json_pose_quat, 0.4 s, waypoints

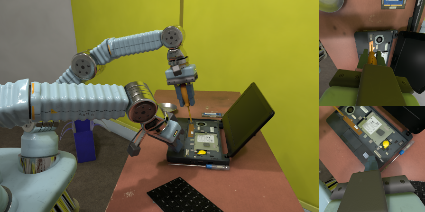R 637 -53 40, 36 50 -78, 81 -58 1, 0. L 661 137 104, 22 -3 -97, 95 -22 22, 25. Camera 666 -682 415, -11 92 -37, 99 12 -1
{"right": {"position": [0.637, -0.053, 0.040], "rotation": [0.148, -0.839, -0.434, -0.293], "gripper": 0.000}, "left": {"position": [0.661, 0.137, 0.104], "rotation": [0.083, 0.778, 0.618, 0.077], "gripper": 0.025}}

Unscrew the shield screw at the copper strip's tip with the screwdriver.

{"right": {"position": [0.637, -0.053, 0.037], "rotation": [0.148, -0.839, -0.434, -0.291]}, "left": {"position": [0.662, 0.137, 0.099], "rotation": [0.109, 0.373, 0.921, 0.029], "gripper": 0.000}}
